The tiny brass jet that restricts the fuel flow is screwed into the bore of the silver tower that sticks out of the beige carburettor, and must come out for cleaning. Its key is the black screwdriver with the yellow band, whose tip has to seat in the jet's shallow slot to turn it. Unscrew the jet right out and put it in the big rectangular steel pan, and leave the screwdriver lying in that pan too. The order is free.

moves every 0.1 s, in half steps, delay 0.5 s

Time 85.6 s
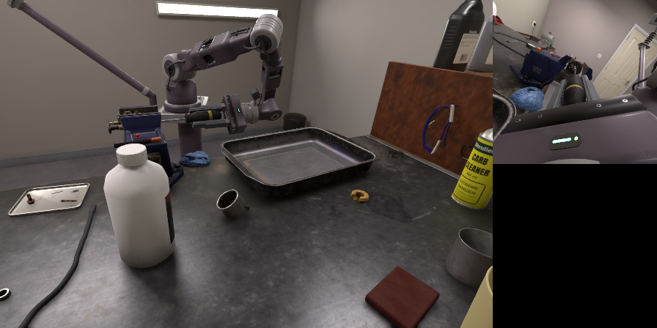C527 R462561442408500461476421557034e513505443

R500498500400500456500e507490519
R500498500391500453500e503496507
R500500500387500450500e500500500
R500500500386502451500e501502502
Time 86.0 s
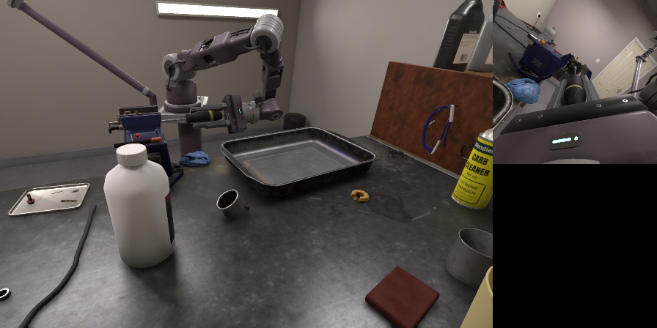C527 R463561442408500461472429565034e514503446

R500500500387502450500e499502498
R501500502386502451500e501500502
R500500500388500452500e500502500
R500500500386500451500e501500502
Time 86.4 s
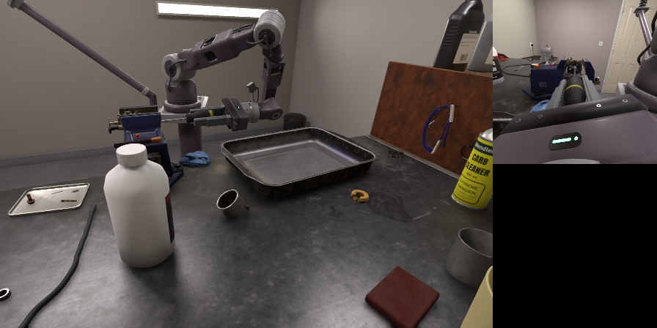C527 R463561442408500460461490591034e515502449

R500500500387500450500e499500498
R500500500387502450500e501498502
R500500500386502451500e499500498
R500500500386500451500e504496511
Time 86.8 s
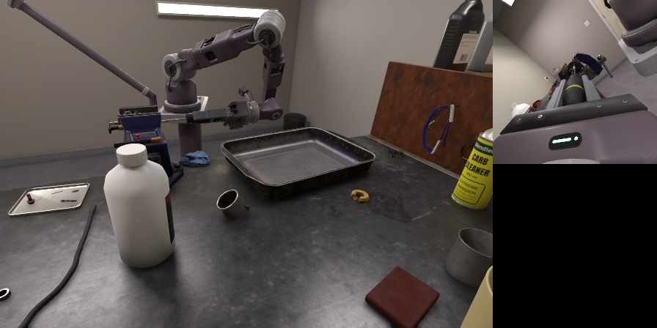C527 R463561443408500461475577559034e516502449

R500500500393500454500e508492520
R500500500429500468500e506492519
hold
hold
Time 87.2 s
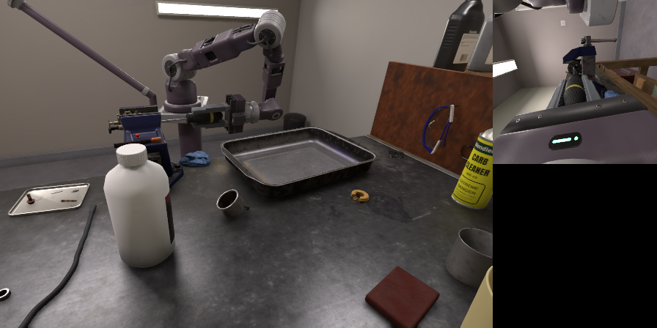C527 R463561442408500461503600494034e516502449

hold
R497500499500500500500
R495500498
R495498498
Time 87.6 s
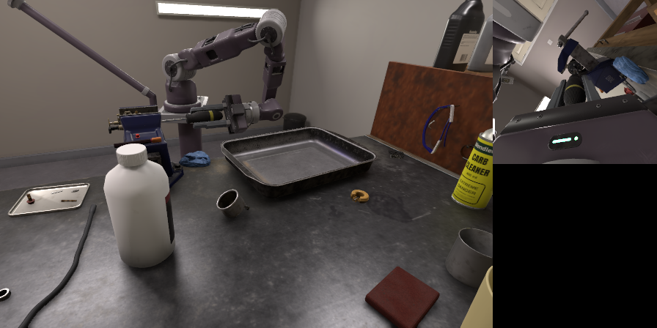C527 R463561442408500461526575439034e517501452

hold
R496496501
hold
R496496501
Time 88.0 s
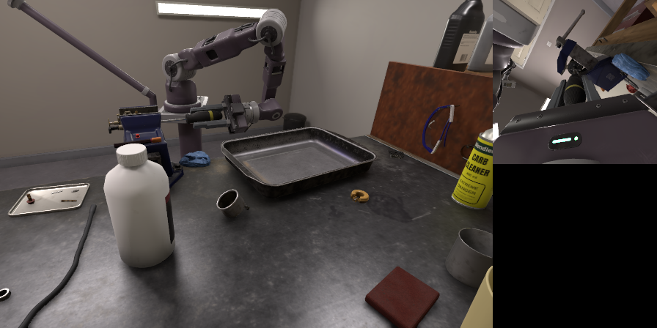C527 R462561442408500461526574439034e517501452

hold
R497498499
R497502499
R499502498
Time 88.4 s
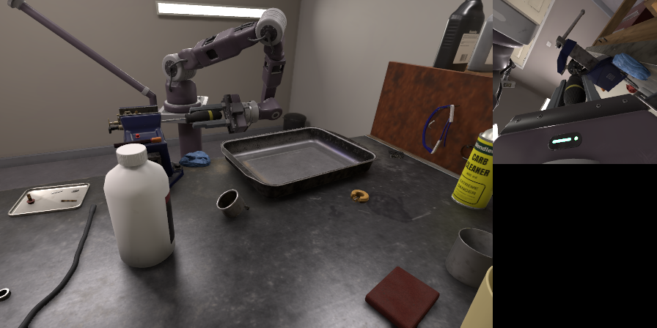C527 R462561442408501460527574439034e516500452

hold
hold
hold
R500500500539500517500
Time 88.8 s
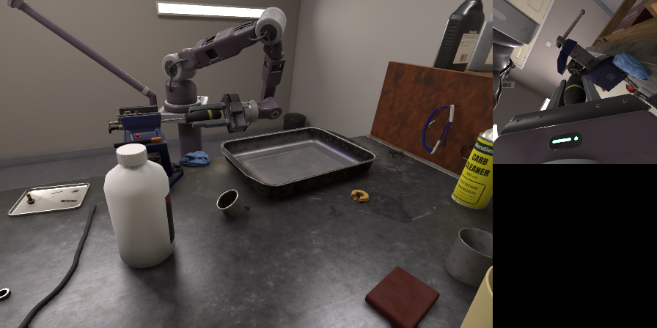C527 R462561442408500460527575439034e516500452

R500500500578500533500e482516455
R500500500599500542500e477524442
R499500498601500543500e482516460
R499500498601500543500e493506483
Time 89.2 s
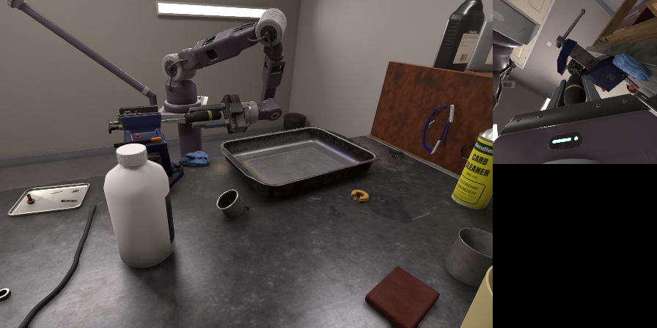C527 R462561442408500461526576440034e516501452

R499500498601500543500e500498500
R500500500601500543500e500500500
R500500500601500543500e500500500
R500500500601500543500e501500502
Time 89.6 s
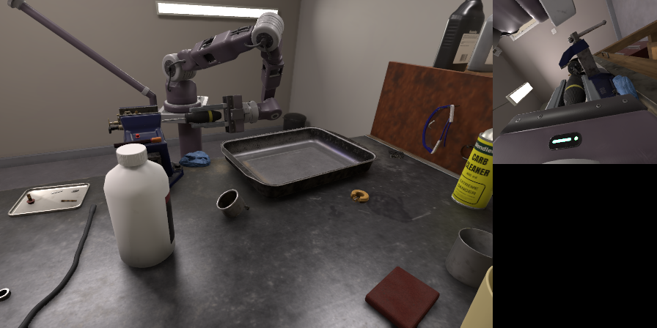C527 R462561442408500460503600494034e513504443

R500500500601500543500e502498506
R500500500601500543500e499502498
R500500500601500543500e499502498
R500500500601500543500e500500500
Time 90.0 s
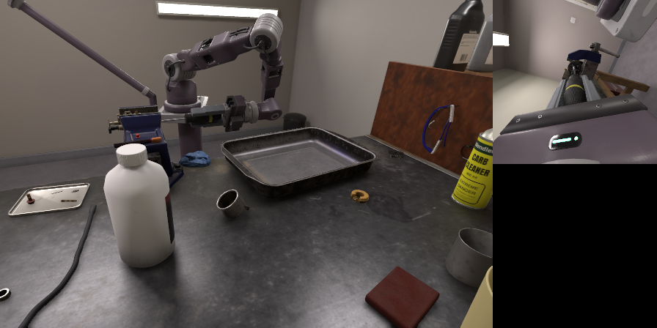C527 R462561442408500461475576560034e513504443

R500500500601500543500e500500500
R500500500601500543500e499502498
R500502500599500542500e501500502
R500502500581500534500e501498504
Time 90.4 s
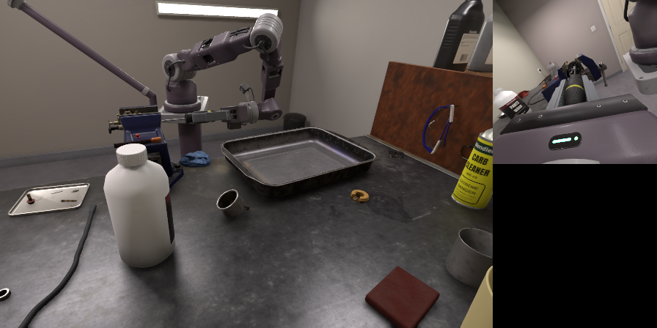C527 R462561442408500461461500592034e513504443

R501500502556500523500e504496509
R503500503530500511500e504494509
R505500502509500501500
R504500500481500490500
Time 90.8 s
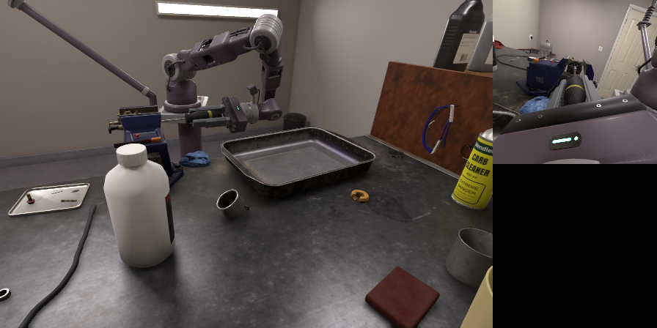C527 R462561442408500461472432568034e513504443

R503500501452500478500e507492517
R501500502422500467500e509492522
R501498502399500458500e509492522
R500498500388500452500e504496509
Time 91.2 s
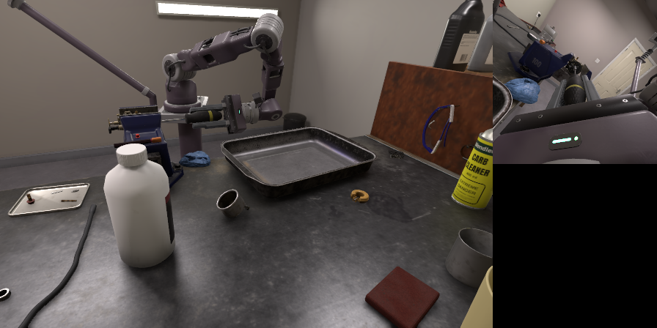C527 R463561442408501461476420555034e514504444

R500500500387500450500e501498504
R498500501387502450500e499500498
R500500500387502450500e501500502
R500500500388502452500e499502498
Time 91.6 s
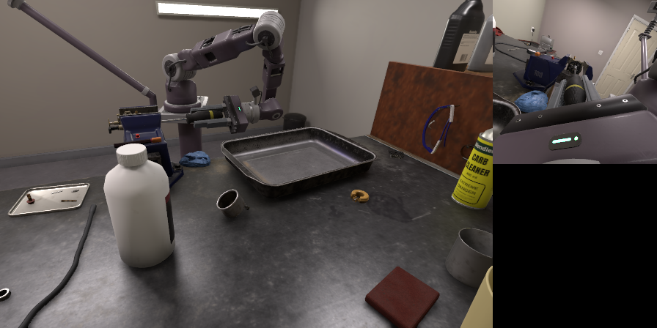C527 R463561442408500461464460584034e515502449

R500500500386500451500e498504494
R500500500388500452500e499502496
R500500500388500452500e499502498
R500500500386502451500e501500502
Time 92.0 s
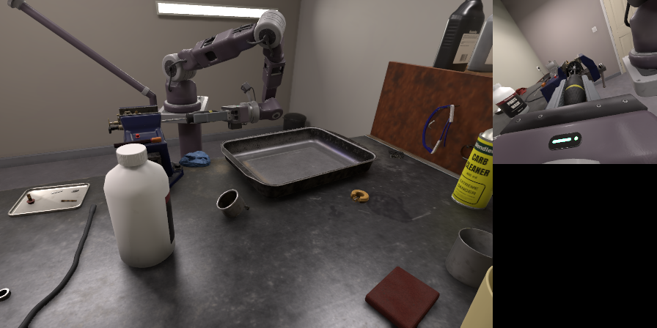C527 R463561443408500461467553578034e515502449

R500500500386500451500e502496506
R500500500386500451500e505494513
R500500500395500454500e506492519
R500500500431500467500e504492516
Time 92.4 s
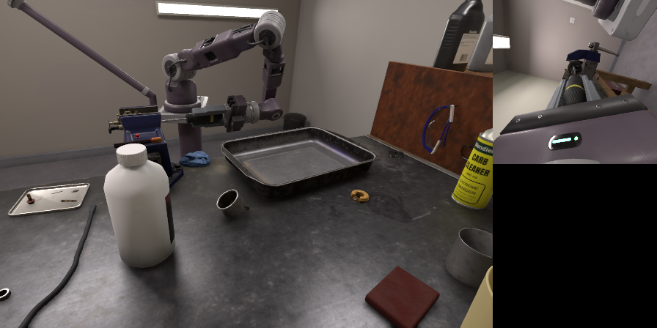C527 R463561443408500461490597524034e515502449

R500500500471500486500e502496506
hold
hold
R497500499
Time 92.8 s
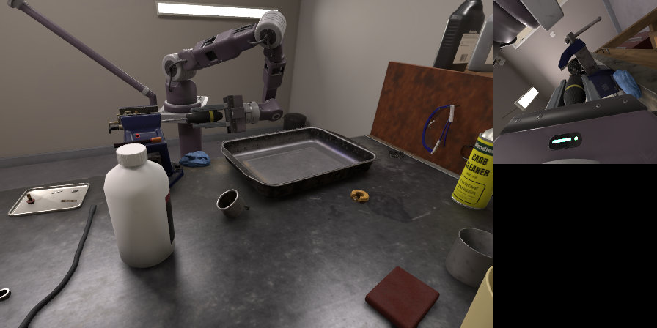C527 R463561442408500461524579443034e516501451

R495500498
hold
R498498501
R496496501
hold
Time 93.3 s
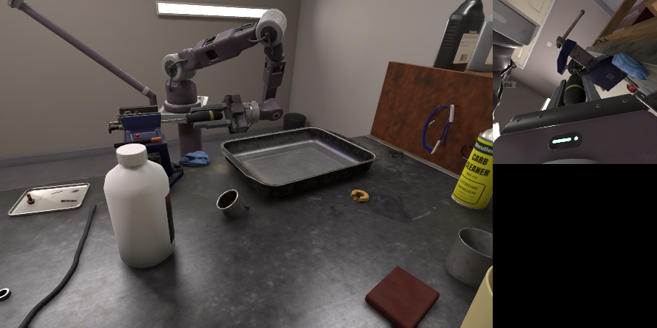C527 R463561442408500461526574438034e517501452

R496496501
hold
R497498499
R497502499
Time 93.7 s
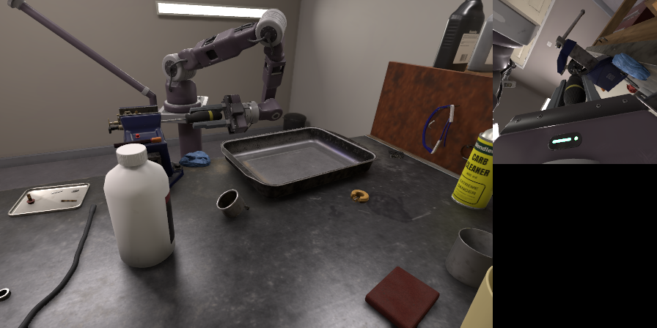C527 R462561442408501460527574439034e516500452

hold
hold
hold
R499500498539502517500
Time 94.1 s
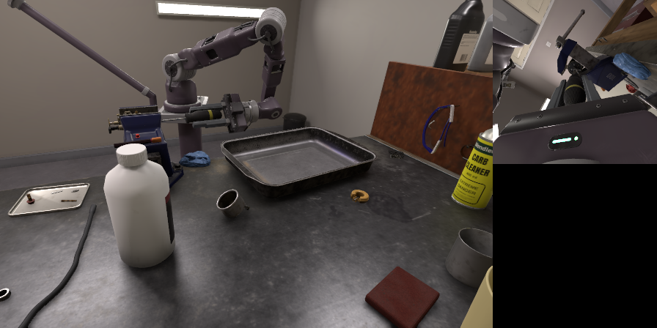C527 R462561442408501460527574439034e516500452

R500500500578500533500e481518454
R500500500601500541500e478522446
R499500498601500543500e486516465
R499500498601500543500e493508483
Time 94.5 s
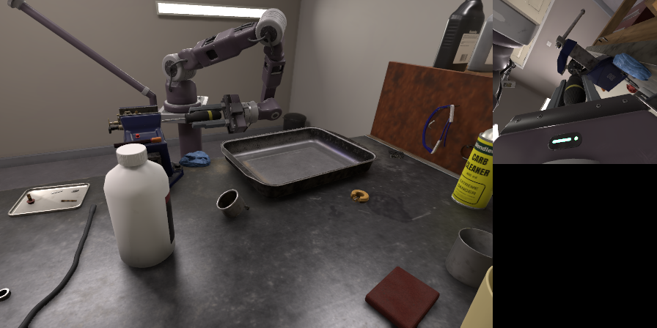C527 R462561442408500460527574439034e516501452

R499500498601500543500e499500496
R500500500601500543500e501498504
R500500500601500543500e500500500
R500500500601500543500e500500500
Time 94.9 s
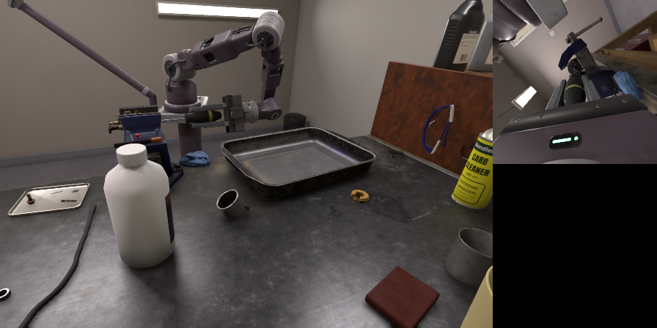C527 R462561442408500460507599485034e513504443

R500500500601500543500e501500502
R500502500601500543500e502498506
R500502500601500543500e499502498
R500500500601500543500e499502496
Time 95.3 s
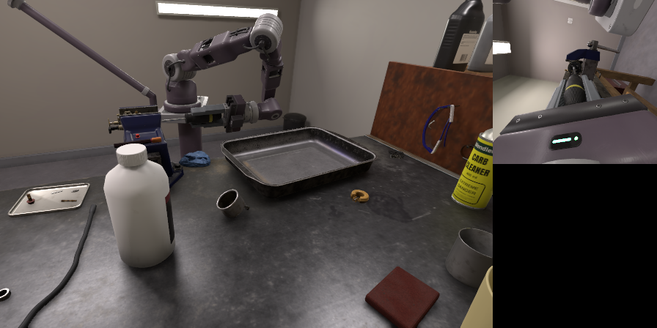C527 R462561442408500461475576560034e513504443

R500500500603500543500e500498500
R500500500601500543500e500500500
R500500500598500540500e500502500
R500500500580498533500e500500500
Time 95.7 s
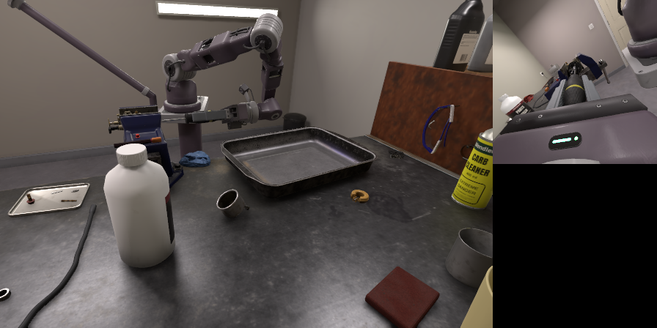C527 R462561442408500461461520590034e513504443

R500500500557498524500e503496507
R503500501531500513500e506498510
R507500501507500501500
R505500502478500489500
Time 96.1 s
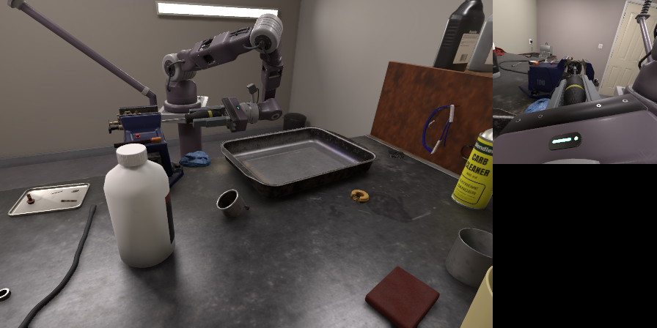C527 R462561442408500461467446577034e513504443

R503500501452500478500e507492519
R500500500423500469500e511490528
R500500500401500458500e508492520
R500498500391500453500e504494511
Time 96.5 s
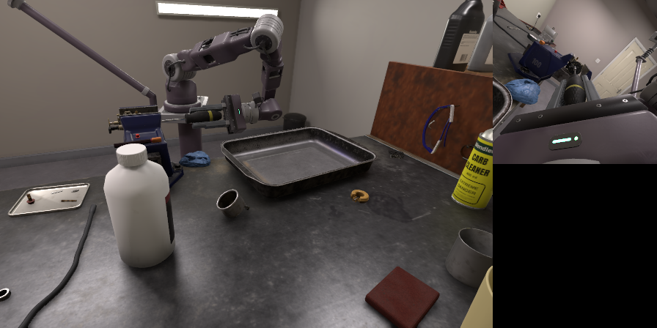C527 R463561442408500461477419554034e514504444

R501498502387500450500e500498500
R501500502386502451500e498502494
R498500501388502452500e499502496
R498500501388502452500e499502496
